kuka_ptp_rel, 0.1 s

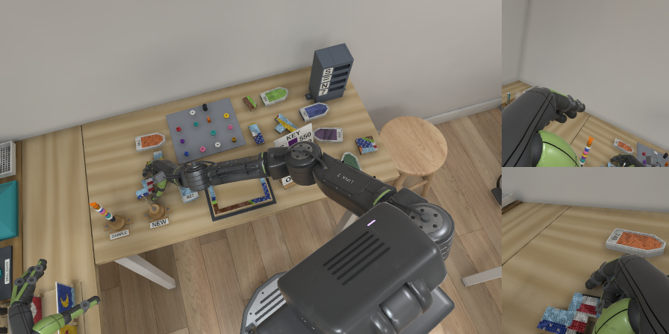R joints 68 -2 -93 52 29 -30 113, 635 163 15, 14 68 -72, 98 -20 0, 51, tips 15 2 124, 16 91 125, 6 44 75, -10 41 66, -21 39 60. L joints 9 51 55 127 89 -89 56, 361 371 374, 43 -73 -53, -90 -38 -21, 96, tips 15 12 123, 21 -106 124, 4 -106 125, -13 -107 122, -28 -104 102. Torso joints 392. Base. Camera 75 136 1044, 37 -23 -90, -59 -81 -4

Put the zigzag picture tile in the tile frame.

R: PTP_REL {A1 -0.16, A2 0.04, A3 0.01, A4 -0.08, A5 -0.17, A6 0.14, A7 0.05}
R: GRIP(50.6)
